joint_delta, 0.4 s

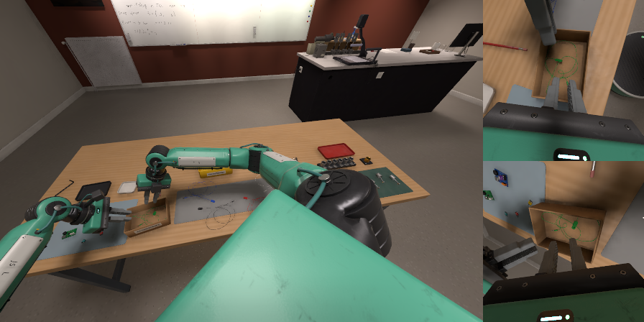R joints 52 32 -59 93 -106 74 64, 623 -81 106, 7 47 -88, -24 -84 -48, 21. L joints 57 23 -64 80 -94 74 -76, 630 13 99, -11 -55 -83, -87 46 -19, 15. Torso joints 743. Camera 111 -61 687, 47 -53 -71, -75 -66 0

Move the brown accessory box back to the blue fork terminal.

R512509482511480481359503 L508522513518513511544508
